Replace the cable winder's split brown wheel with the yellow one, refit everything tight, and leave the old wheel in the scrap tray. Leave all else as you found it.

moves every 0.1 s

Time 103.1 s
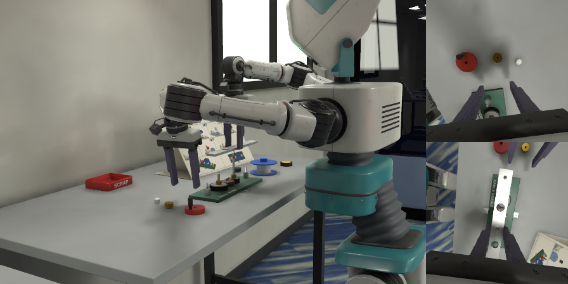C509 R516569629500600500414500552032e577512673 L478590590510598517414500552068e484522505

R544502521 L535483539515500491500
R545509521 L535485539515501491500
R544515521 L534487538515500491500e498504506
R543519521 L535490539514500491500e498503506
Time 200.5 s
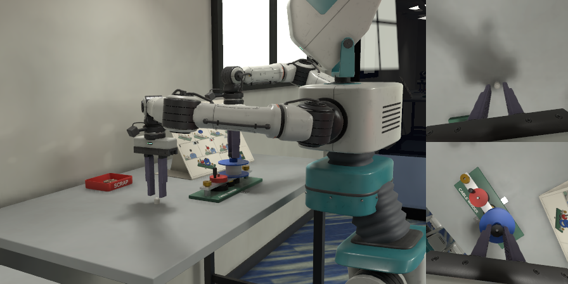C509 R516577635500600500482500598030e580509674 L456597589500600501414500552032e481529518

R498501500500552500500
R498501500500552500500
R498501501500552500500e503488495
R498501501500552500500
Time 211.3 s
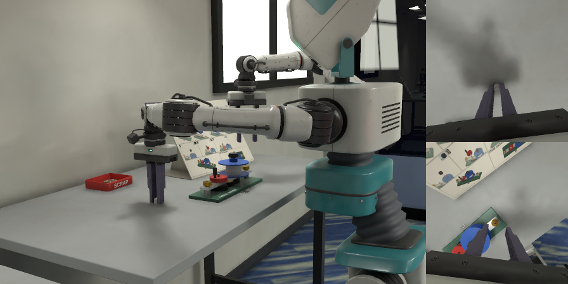C509 R530568658499600499598501520046e602499683 L456602589500600501414500552016e481531518

R519506532501482499500
R519507532500483500500
R519507532500483500500e524509512
R519507531501483500500
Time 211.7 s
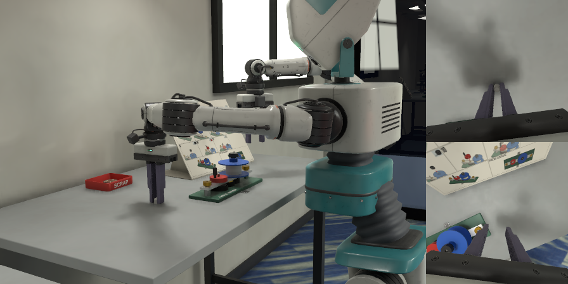C509 R539571673500600500589501546046e612504689 L456602589500600501414500552016e481531518

R518507530501483500500
R515506525500486499500
R510505517500490499500
R505502509
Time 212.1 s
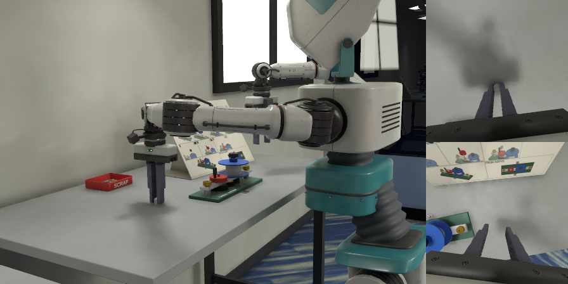C509 R545574683500600500577500564046e620508693 L456602589500600501414500552016e481531518

hold
hold
hold
hold
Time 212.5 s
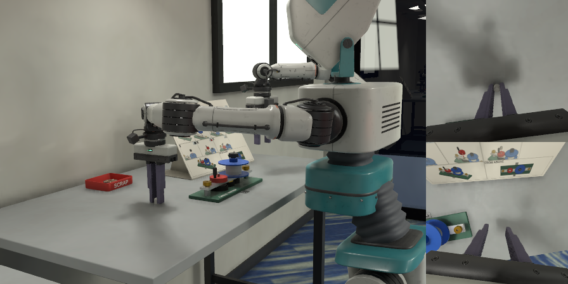C509 R546574684500600500577500564046e620509693 L456602589500600500414500552016e481531518

hold
R500500499
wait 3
L500490500
L502479501
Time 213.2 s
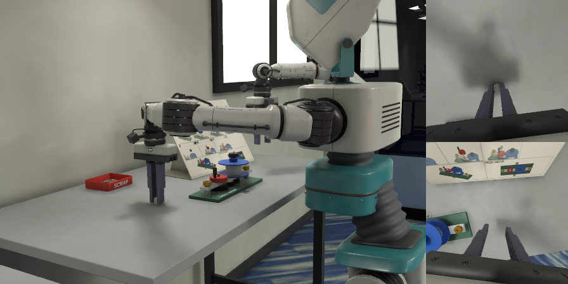C509 R546574684500600500577500564046e620508693 L456600589500600500414500552016e481530518

R500500500 L509468505
L518462509
L528461515
L536466519
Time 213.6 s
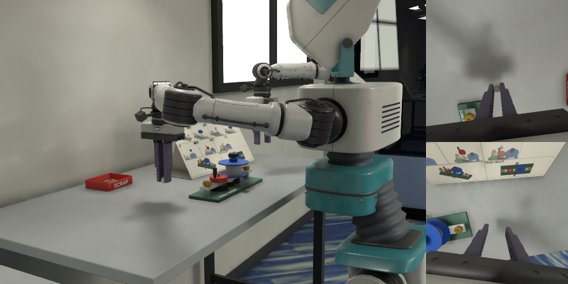C509 R545574684500600500577500564046e620508693 L464585593499600501414499552016e482524520

L541473521
L544478523
L546484524e504486523
L547489524e505487525
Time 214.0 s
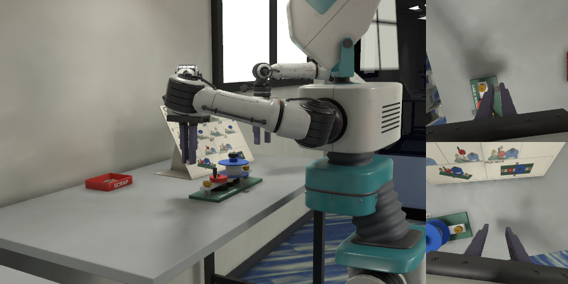C509 R545574684500600500577500564046e620509693 L483575603499600500414499552016e483518528

L546496524e506489526
L543502523e505495525
L532512517e503502520
L518521510
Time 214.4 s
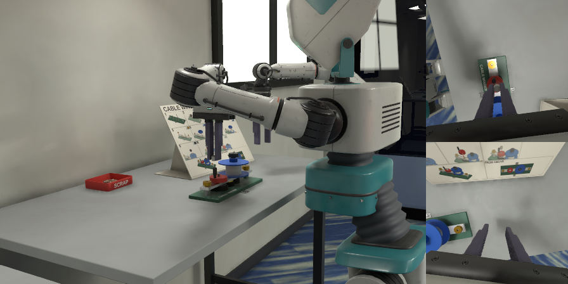C509 R546574684500600500577500564046e620509693 L501576612499600500414499552016e485515539

L508524504
L502520501
L500511500
hold
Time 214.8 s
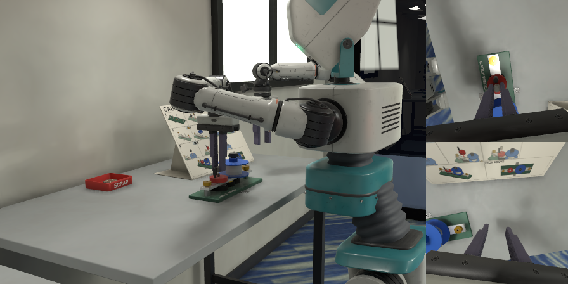C509 R545574684500600500577500564046e620509693 L503584613500600500414500552016e485519540

L499500500
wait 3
L500501500
hold
L500503500
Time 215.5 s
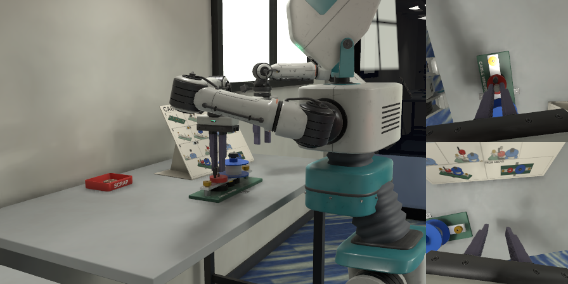C509 R546574684500600500577500564046e620509693 L503584613500600500414500552016e484519540

L500504500
L500505500
L500504500
L500505500
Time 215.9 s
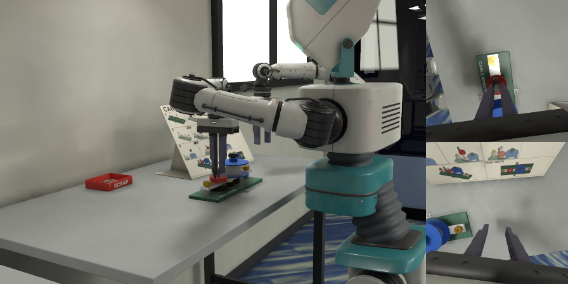C509 R546574684500600500577500564046e620509693 L503586613500600501414500552016e484520540

L500506500
L500504500
hold
hold
L500504500
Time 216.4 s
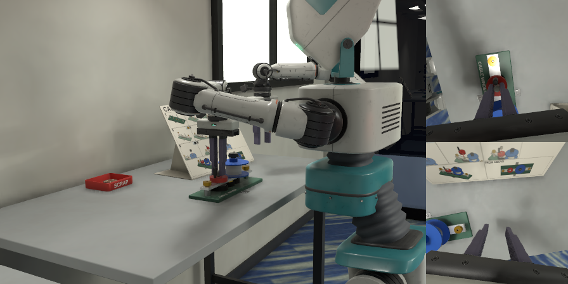C509 R546574684500600500577500564046e620509693 L503587613500600500414500552016e484521540

L500508500
L500511500
L500514500
hold
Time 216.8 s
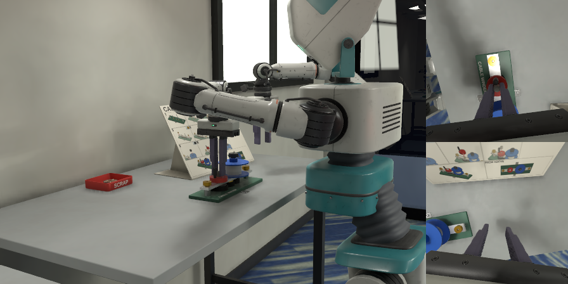C509 R546574684500600500577500564046e620509693 L503588613499600501414499552016e484521540

hold
L499510500
L499506500
L499502500
L499498500
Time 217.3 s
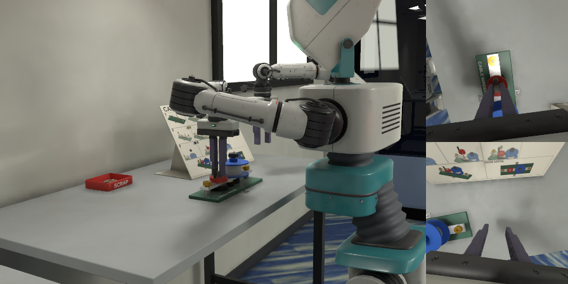C509 R546574684500600500577500564046e620509693 L503588613500600500414500552016e484521540

hold
hold
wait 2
L500500500
hold
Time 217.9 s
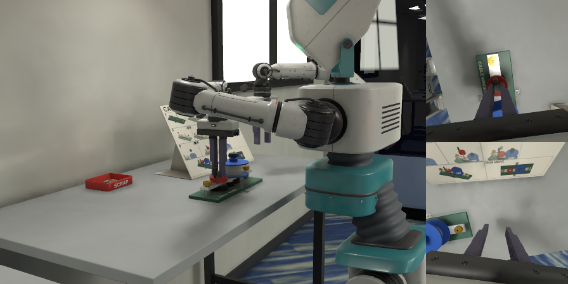C509 R546574684500600500577500564046e620509693 L503588613500600500414500552016e484521540

hold
hold
R500490500500500500535 L500500500500500500512
R500480500
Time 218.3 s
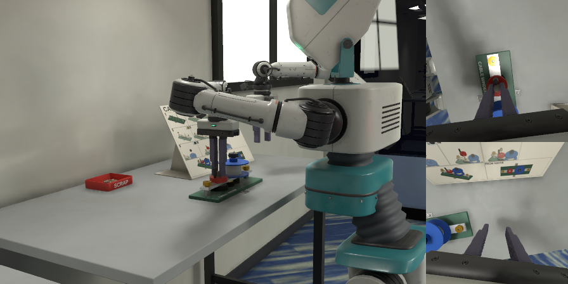C509 R545571684500600500577500564046e620508693 L503588613500600500414500552016e484521540

R500477500
R500480500
R500488500
hold
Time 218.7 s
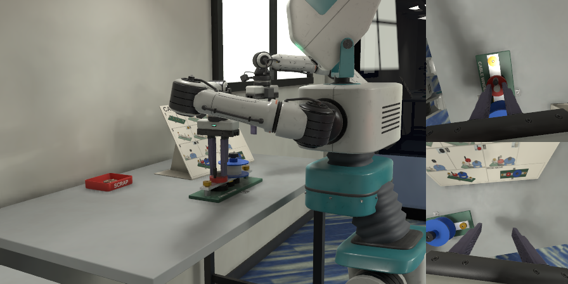C509 R546564684500600500577500564081e620505691 L503588613500600501414500552028e484521540

R500500500
L500498500
L500490500
L499479499500500500540
L496467493500500500540
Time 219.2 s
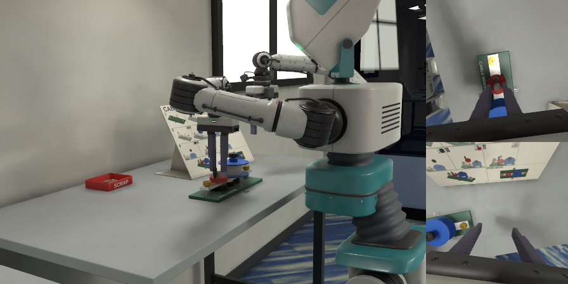C509 R545564684500600500577500564081e620505691 L503583613500600501414500552028e484519540

L491460486500500500540
L485463475499500500540
L479471465499500500540
L476480459500500500535
